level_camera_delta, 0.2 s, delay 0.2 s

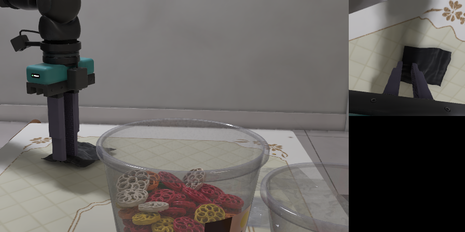R -195 309 863, 0 100 0, 47 0 88, 22. Camera 736, 1 27 96, 100 -2 0

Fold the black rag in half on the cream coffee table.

R500511501
